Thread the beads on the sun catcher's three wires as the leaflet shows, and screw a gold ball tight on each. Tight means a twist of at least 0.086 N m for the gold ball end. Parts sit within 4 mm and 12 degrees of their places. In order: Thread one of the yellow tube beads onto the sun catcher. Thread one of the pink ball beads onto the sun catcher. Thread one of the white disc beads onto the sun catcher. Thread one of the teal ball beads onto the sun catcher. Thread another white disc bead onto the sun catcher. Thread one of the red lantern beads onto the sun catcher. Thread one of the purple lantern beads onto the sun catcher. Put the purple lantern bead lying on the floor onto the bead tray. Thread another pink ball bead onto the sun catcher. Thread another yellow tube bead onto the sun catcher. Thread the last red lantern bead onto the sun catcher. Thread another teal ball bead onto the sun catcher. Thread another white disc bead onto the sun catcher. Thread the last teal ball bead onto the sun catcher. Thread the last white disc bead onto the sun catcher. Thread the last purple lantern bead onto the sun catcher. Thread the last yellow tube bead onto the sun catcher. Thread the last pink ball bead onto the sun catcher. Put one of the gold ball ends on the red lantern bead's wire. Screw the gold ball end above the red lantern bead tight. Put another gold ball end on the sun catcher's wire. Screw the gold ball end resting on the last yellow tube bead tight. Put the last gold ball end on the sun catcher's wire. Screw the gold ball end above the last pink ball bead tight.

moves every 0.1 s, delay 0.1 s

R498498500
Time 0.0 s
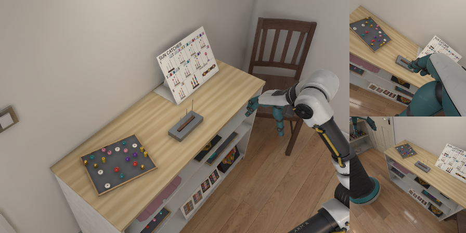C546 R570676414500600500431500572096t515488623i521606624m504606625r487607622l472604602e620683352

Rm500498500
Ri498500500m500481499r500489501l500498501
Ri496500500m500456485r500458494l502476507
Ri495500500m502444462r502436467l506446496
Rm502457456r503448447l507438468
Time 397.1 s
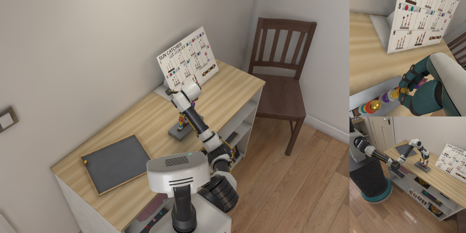C546 R518774534500600501504499600008t515535624i524557625m506559625r490543556l478542551e552772452

Rt500497500i500503500m500503500
Rt500495500i500505500m500505500
Rt500493500i500509500m500507500r500498504l500499504
Rt500495500m500505500r500499504l500499503
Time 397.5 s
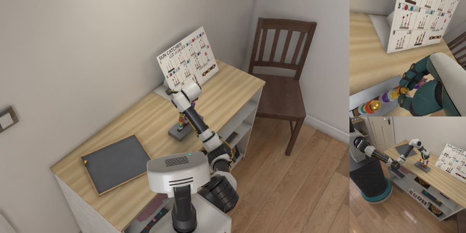C546 R518774534500600501504499600016t515531624i524561626m506562625r490543556l478542551e552772452

Rt500498500i500504500m500502500r500498507l501498506
Rr500500504l500499503
Rr500500504l500500503
Rr500500502l500500502
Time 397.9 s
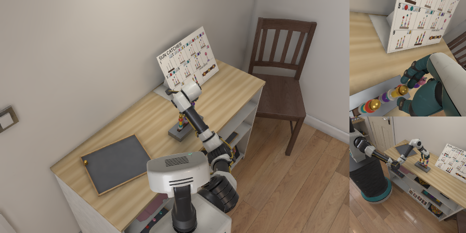C546 R518774534500600501505499600024t514528624i524566626m506566625r490541562l478539556e552772452

Rr500500502
Rr500500502
Rl501500501
Rr500499501
Rr500499501
R500498500
hold
R500498500
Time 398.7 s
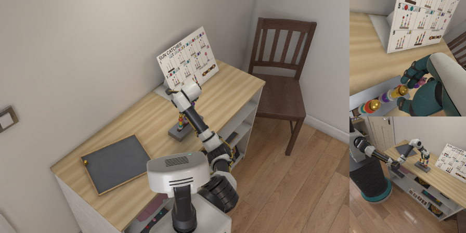C546 R518774534500600501505499600023t515528624i524566626m506566625r490540566l479540559e552772452

hold
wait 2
R498489497
R494481495
R483480490
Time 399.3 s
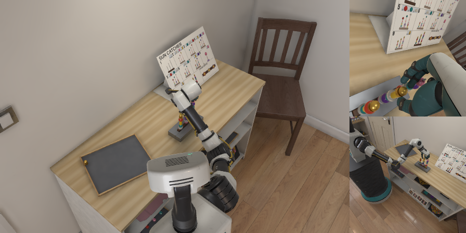C546 R518772534500600501505499600023t515528624i524566626m506566625r490540566l479540559e551772453

R472486485
R466492482
R466497482
R473502485499500500500
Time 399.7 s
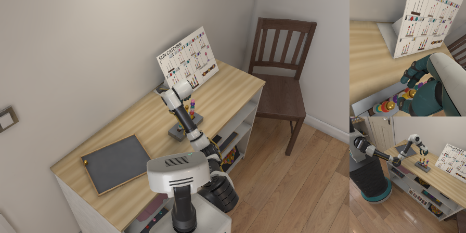C546 R507768529500600501505499600023t515528624i524566626m506566625r490540566l479540559e538773453

R481504489
R490502493
hold
hold
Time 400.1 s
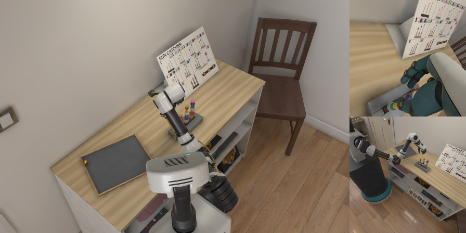C546 R500769526500600500505500600023t515528624i524566626m506566625r490540566l479540559e529775451

hold
Rt501499500i500502500
Rt500491502i499511502m499492494
Rt500477502i497526502m499479476
Rt500469500i494532499m500478459
Rt500469497i495528496m501488463
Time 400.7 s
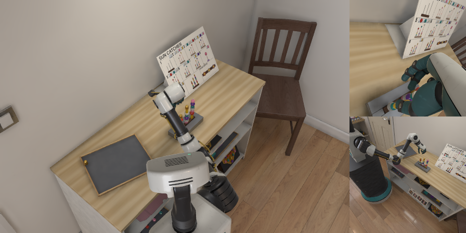C546 R500769526500600500504500600033t515519626i523578628m505556617r490540566l479540559e529775451

Ri494516496m501499475
Rm501500488
hold
Rm500499497
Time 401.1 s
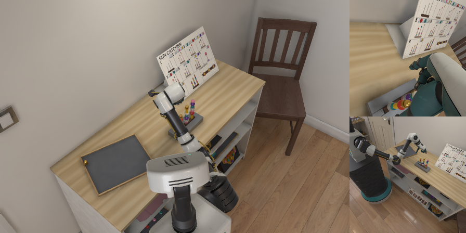C546 R500769526500600500504500600071t515489623i516606624m506544577r490540566l479540559e529775451

R495500496500498500500t500516501i499488502
R487502492500495500500i500488502
R475506486500492500500t500514501i500487501
R465508481501488500500t500511500i500489500
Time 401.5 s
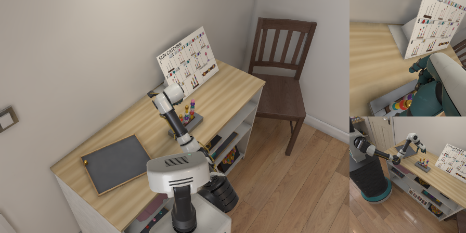C546 R498770525500600500501500600055t515500625i515596626m506543574r490540566l479540559e527776450

R458511477500486500500t500513500i500489500
R454512474500484500500t500513500i500489500
R452513474500483500500t500511500i500489500
R451513474500483500500t500509500i500489500
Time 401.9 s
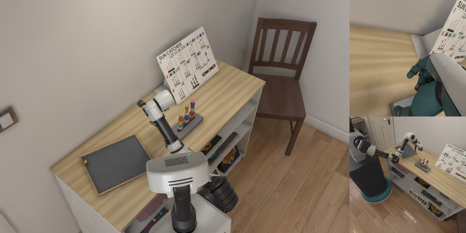C546 R482775517500600500483500599034t515514625i515583626m506543574r490540566l479540559e517781444

R452513475500483500500t500508500i500488500
R452513474500483501500t500501499i500496499
R452513474500483501500t501507498i501491498m500500497r500500497l500500498
R453513474500484500500t501500500i500497500m500501500r501500500l500500501
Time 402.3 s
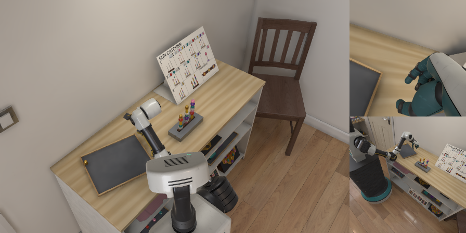C546 R462780507500600500460500592018t515524625i515570626m506543574r490540566l479540559e504784435

R452513474500483500500t501505500i501494500m500500499r500500499l501500500
R452513474500483500500t500505499i500494499m500500497r500500497l500500498
R452512475500483501500t500501500i500499500m500500501r500500501l500500501
R452512475500483501500i499503501r500500502
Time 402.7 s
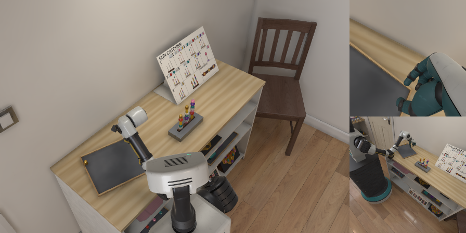C546 R443787498500600500440500580011t516528624i516564625m506543572r490540564l479540558e493784426

R451513474500483501500m500500502r500500502l500500502
R452513474500484500500t500498501m500500501r500500501
R452513474500483500500
R452512474501483501500
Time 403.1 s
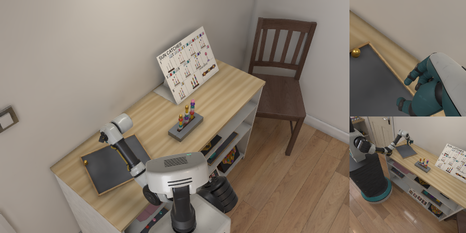C546 R423793488500600499423501564014t515527624i515567626m506543574r490540566l478539560e484781419

R455512476501484501500
R459511478500486501500
R466509481500488500500
R473506484500491501500
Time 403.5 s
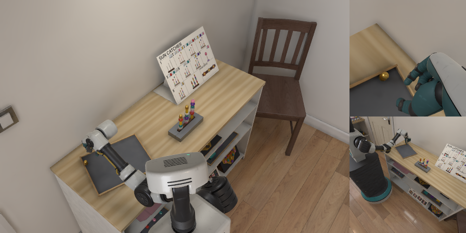C546 R406797480500600500412500547015t515526625i515567626m506543574r490540566l478539560e477775415

R482503489500494501500
R492501494
R498499498501499500500
hold
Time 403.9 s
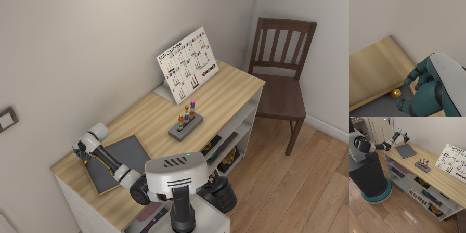C546 R396800475500600499407500536015t515526625i515567626m506543574r490540566l478539560e474771414

hold
R500505499
R500511499
R500516499
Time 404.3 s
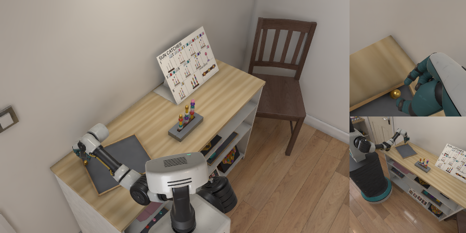C546 R396801475500600500407500536015t515526625i515567626m506543574r490540566l478539560e474772414

R500515499t500506500i500494500
R500511499
R501505499t500506500i500493500
Rt500505500i501493500
